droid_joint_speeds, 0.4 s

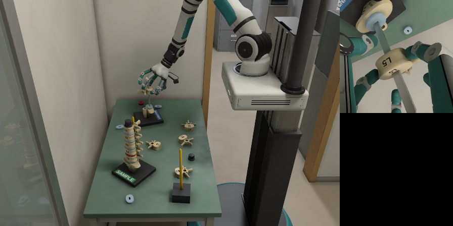R joints 45 41 118 86 34 -144, 519 -260 935, 58 20 -79, 75 26 61, 92, tips 0 -55 147, 31 -10 147, 32 44 147, -32 44 147, -33 -11 148. Torso joints 788. Base. Camera 396 1250 1679, 1 -86 -51, -100 -1 0

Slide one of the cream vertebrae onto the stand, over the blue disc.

[0.01, 0.31, -0.11, 0.32, 0.03, -0.38, 0.41, 0.000, 0.000, 0.000, 0.000, 0.000, 0.000, 0.000, 0.000, 0.000, 0.000, 0.000, 0.000, 0.000, 0.000, 0.000, 0.000, 0.000, 0.000, 0.000]
